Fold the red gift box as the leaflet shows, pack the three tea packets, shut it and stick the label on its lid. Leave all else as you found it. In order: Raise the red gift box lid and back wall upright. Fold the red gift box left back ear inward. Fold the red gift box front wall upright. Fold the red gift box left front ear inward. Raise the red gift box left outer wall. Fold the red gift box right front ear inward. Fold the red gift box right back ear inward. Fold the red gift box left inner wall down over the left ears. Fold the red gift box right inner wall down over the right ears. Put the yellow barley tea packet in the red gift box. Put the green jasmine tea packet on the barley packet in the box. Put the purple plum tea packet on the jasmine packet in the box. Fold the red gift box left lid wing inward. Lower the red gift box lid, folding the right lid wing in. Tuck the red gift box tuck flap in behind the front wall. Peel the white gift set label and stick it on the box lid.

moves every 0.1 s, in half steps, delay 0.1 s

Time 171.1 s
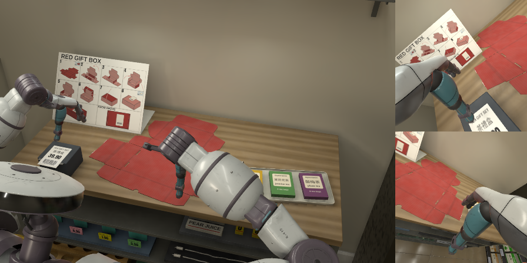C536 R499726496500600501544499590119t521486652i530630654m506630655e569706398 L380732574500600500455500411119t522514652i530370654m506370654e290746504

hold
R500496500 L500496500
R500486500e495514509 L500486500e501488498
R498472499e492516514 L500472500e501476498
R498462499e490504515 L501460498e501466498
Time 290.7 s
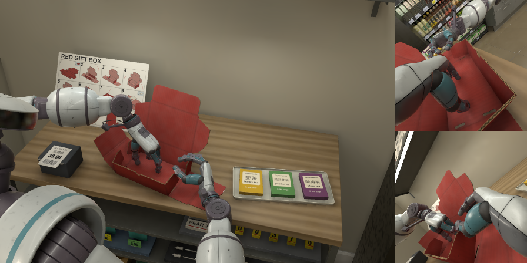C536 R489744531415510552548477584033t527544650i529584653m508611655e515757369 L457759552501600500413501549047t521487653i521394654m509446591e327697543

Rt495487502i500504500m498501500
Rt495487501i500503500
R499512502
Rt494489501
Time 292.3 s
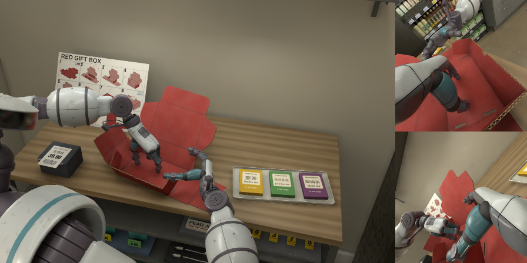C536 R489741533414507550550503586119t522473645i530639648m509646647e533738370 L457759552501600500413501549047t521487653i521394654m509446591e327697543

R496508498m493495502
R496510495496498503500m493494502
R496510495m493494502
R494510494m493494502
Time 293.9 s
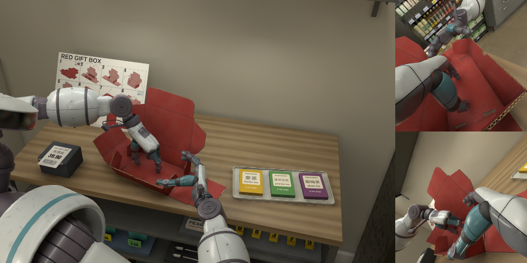C536 R483742526414508550550495586119t521477647i530639648m506637650e528744363 L457759552501600500413501548047t521487653i521394654m509446591e327697543

Rm492502499
R501516503494498506500
Rm492503499
Rm492503499
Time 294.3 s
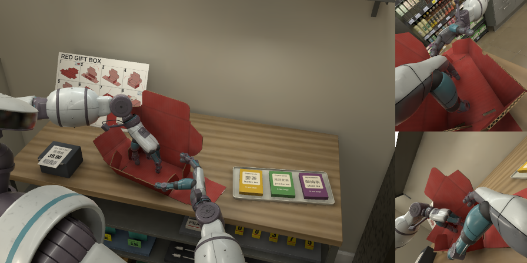C536 R482743525414507551551493586119t521477647i530639648m506637650e525747362 L457759552501600500413501548047t521487653i521394654m509446591e327697543

R500514504t500498498i500502498m492505497
R496516503t501494496i500505496m492509494
R492518498494498506500t501494496i500506496m491510493
R492518498495498504500t498496498i500504497m491509494
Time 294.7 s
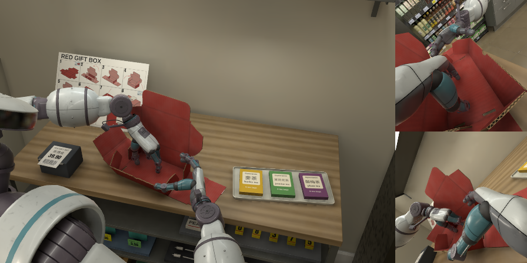C536 R482743524414507551550492586119t521475645i530641646m506641647e524747361 L457759552501600500413501548048t521488653i521394654m509446591e327697543

R494520499498498504500t499498499
R497524501504498502500
R499528502508498498500e450550500
R498530504512498495500m492499500e441554504
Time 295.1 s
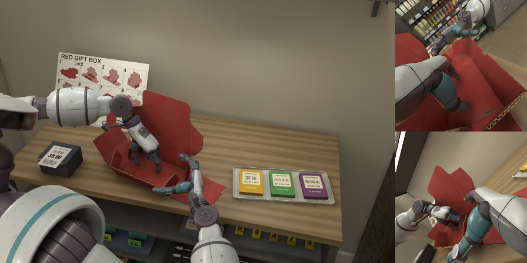C536 R480744523414508551550488586119t521471643i530645644m506650642e518753360 L457759552501600500413501548048t521488653i521394654m509446591e327697543

R500530504511498497500m492498501
R502526505507498499500m492497502
R503522506504500502500t500502502i500498502m497497502
R508516507500500504500t500506504i500495504m500493504
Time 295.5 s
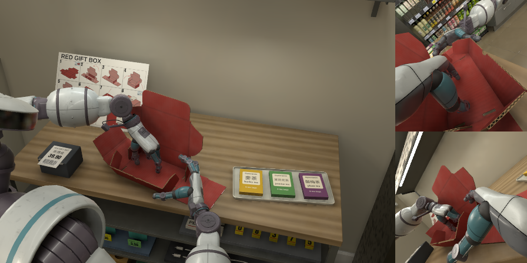C536 R480748523415508552548473583119t521470642i530645643m505650642e505764361 L457759552501600500413501548048t521488653i521394654m509446591e327697543

R510512508t501509505i500491506m500491506
R510508510t501509505i500490506m498488507
R510506510i500489506m497488507
R511506509i500489505m496487507
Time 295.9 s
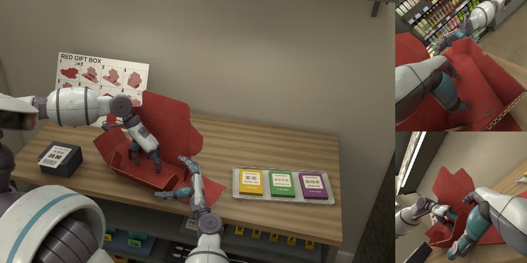C536 R481749524415507552548471583119t522478647i530637649m510642648e502767363 L457759552501600500413501549048t521488653i521394654m509446591e327697543

R511506509t500505502i500489503m496488504
R511506509496498503500t500507503m496488502
R510506510t500502501i500498501m496501500
R508506511t500502500i500498501m497503500
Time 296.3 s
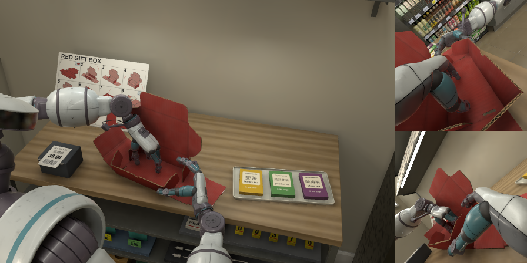C536 R483749525415507552548471583119t522484650i530623654m509628654e503766364 L457759552501600500413501548048t521488653i521394654m509446591e327697543

R507506513t499505500i500495502m497502500
R507508513496500503500t499507501i500494501
R506508510t500507502i500495501m496496501
Ri500497500
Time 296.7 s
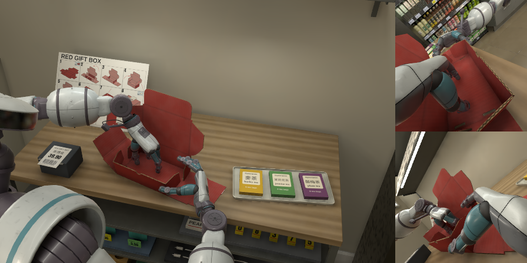C536 R484748526415507551548471583118t522487651i529620656m510631654e503766366 L457759552501600500413501548048t521488653i521394654m509446591e327697543

R503510506496500503500i500498499m496496501
Rt500504501i500498500
Rt500505502i500496500m496491501
Rt499508503i500494499m496491500
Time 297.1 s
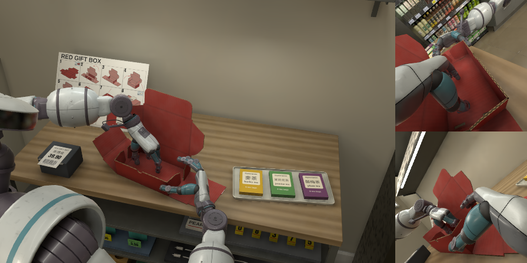C536 R485748526415507552548470583110t522491652i529615656m510628654e503766366 L457759552501600500413501548048t521488653i521394654m509446591e327697543

Rt499506502i500496499m496493500
hold
hold
R500512504493500505500t500502500
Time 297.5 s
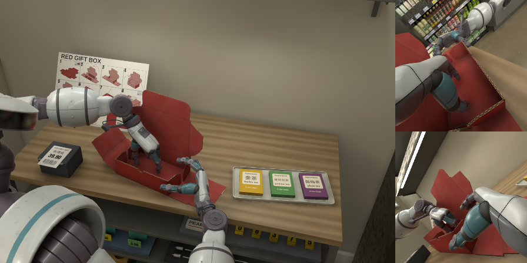C536 R485748526415507552548470583101t522494654i529610655m509622654e503766366 L457759552501600500413501548048t521488653i521394654m509446591e327697543

R501514503490500506500t500501500
R501516503489498508500
R501518503489498508500
R501518503490500506500t500499500i500501499
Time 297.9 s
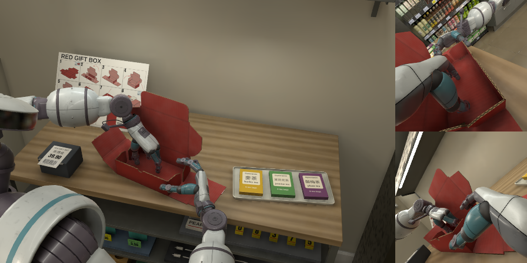C536 R485748526415507552548472583101t521494654i529610655m510621654e505765365 L457759552501600500413501548048t521488653i521394654m509446591e327697543

R502516505490500506500
hold
Rm494498500
hold
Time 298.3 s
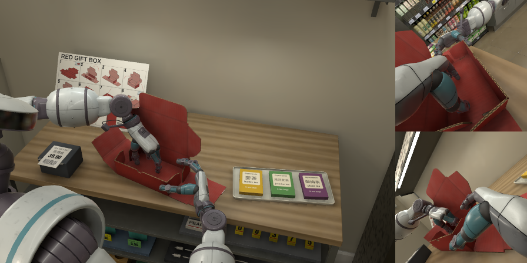C536 R484748526414507551548474584102t521492653i529611654m512620654e506764365 L457759552501600500412501548048t521488653i521394654m509446591e327697543

hold
Le505492503
Le504468509
Le505452512
Le508450511
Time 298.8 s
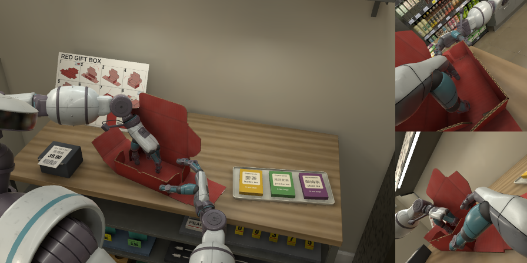C536 R484748526414507551548474584102t521492653i529611654m512620654e506764365 L457759552501600500413501548048t521488653i521394654m509446591e328694544

L496524503e510450510
Le513450509
Le514450508
Le517452507
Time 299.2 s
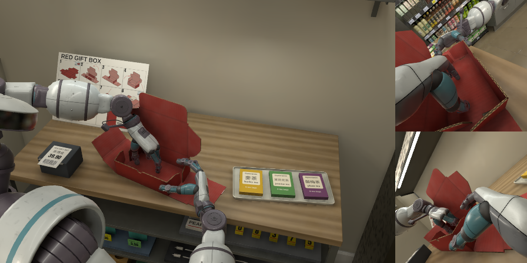C536 R484748526414507551548474584102t521492653i529611654m512620654e506764365 L457759552501600500413501548048t521488653i520393654m509446591e329682546

L496524503e518452505
Le520454504
Le517460502
L496524503
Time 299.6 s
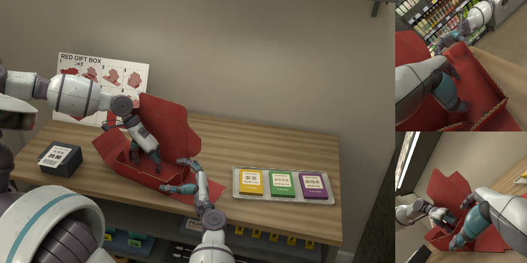C536 R484748526414507551548474584102t521492653i529611654m512620654e506764365 L457759552501600500413501548048t521487653i520393654m509446591e332670547

hold
hold
Rt500504501i500498501m494498501
R503516506t500508502i500496501m494497501
R504516509t500510502i500495501m494496501
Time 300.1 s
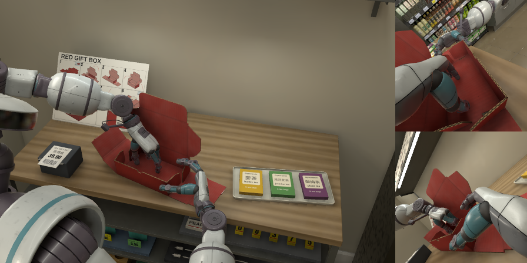C536 R484748526414507551548474584102t521493653i529610654m512620654e506764365 L457759552501600500413501548048t521487653i520393654m509446591e333667547

Rm494496500
hold
Rt501506501i500499500m494497500
hold
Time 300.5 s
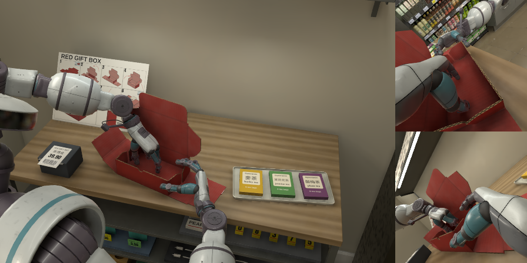C536 R485748526414507551548474584093t521498655i529606655m512618654e506764365 L457759552501600500412501548048t521487653i520393654m509446591e333667547

hold
Ri500499499m494497500
hold
Rt501506500i500499500m494496500
Rt501505500
Rt500501499i500502500m494498500 L496520503
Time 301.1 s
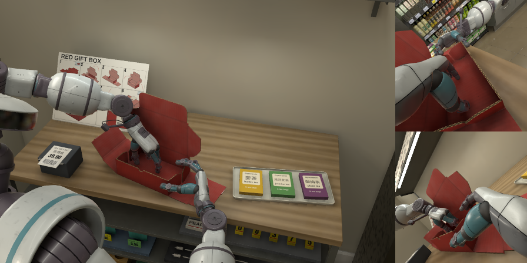C536 R485748526414507551548474584091t521499655i529604655m512618654e506764365 L457759552501600500412501548048t521487653i520393654m509446591e333667547

R502518505t500499500 L496494503e500486500
Rt500499500i500503500 L496462503t500496500i501509501e494468499
R501518503t500501500i500501500m494497501 L496424507498500499500t501482499i502520500m500500499e481458497
Rt500501500 L487408511496498495500t502469496i503531496m500500496e464464494
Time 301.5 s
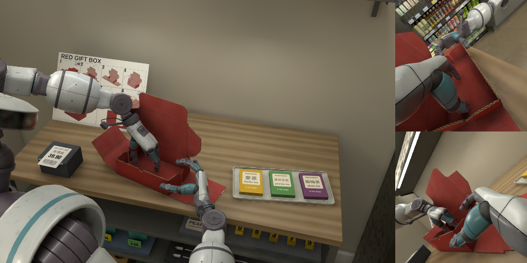C536 R485748526415507552548474584093t521498654i529606655m512617654e506765365 L456757552501600500413500549050t521490653i521393654m509446591e332664547

L471412520494496490500t500502500i499497500m500500502e441480490
L457420529490496485500t499509501i498490501e421502486
L442434539487494479500t499509502i498491502e408520481
Rt500500499i500501500m493497500 L430448544484496475500t500497500i500505500e402530475
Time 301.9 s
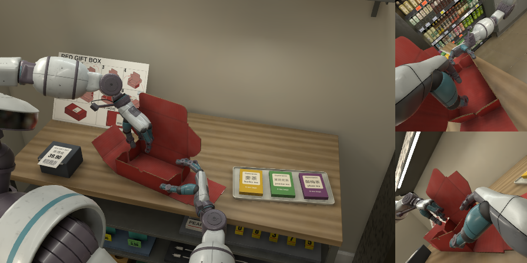C536 R485748526415507551548474584094t522498654i529606655m512618654e506765365 L452738554506600498412507547026t522474652i522409654m509446590e319659545

L423462549484496475500t500491500i501509500e410536473
L419476551488496477500t500489500i501510500e414538470
R503518504 L414492553488496480500t500489500i501511500e423538469
Rt500500501 L411504554487498482500t500490500i501511500e434538470
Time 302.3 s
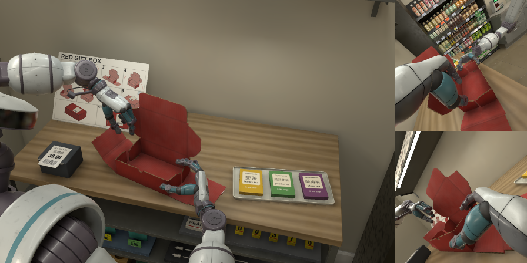C536 R484748526415507552548474584095t522497653i529607655m512618654e506764365 L435725564526596489414529542022t521471653i522413655m509446592e299666539

L414506556489498483500t500494498i501508498
L414522553491498484500t502480494i504521493m500500497e451550473
L419530551491498484500t500501501i500501501m500500501
L425548545491498484500t499504502m500500501
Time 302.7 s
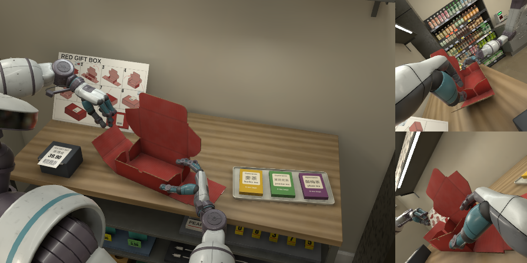C536 R485748526414507551548474584096t522496653i529607655m512618654e506765365 L416725574540590483418543538000t522458651i525428652m509446592e286674533

L437566536490498481500t500503502i499495502
L451578526488498480500t500501501i500497501
L490580506488498480500i500498500e507550495
L527576488490498481500e519558499
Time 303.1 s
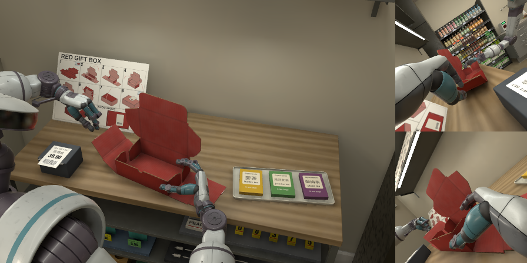C536 R484748526414507551548474584096t522496654i529607655m512618654e506765365 L401737582553582477425557533003t522459653i524426654m509446593e281685529

L543564480493498484500e519566495
L537544482494498490500e513556493
L531516485498498495500e507536495
L527494488e501522494
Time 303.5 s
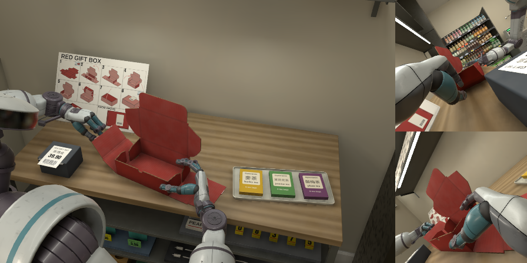C536 R485748526414507551548474584096t522496654i529607655m512618654e506765365 L408749578562574474432568529005t522460654i524424655m509446593e285697528

L519486495e500512496
hold
L504502502
L502504501498500499500
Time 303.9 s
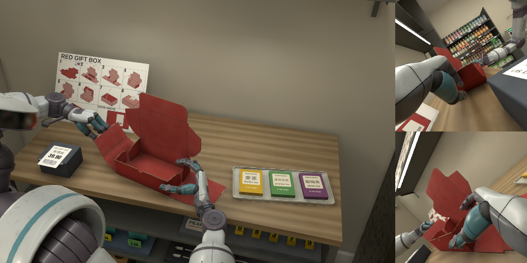C536 R484748526414507551548474584097t522495653i529607655m512618654e506765365 L412747576563574474432568528005t522460654i524424655m509446593e285700527

hold
hold
L503502504
hold
L503504506
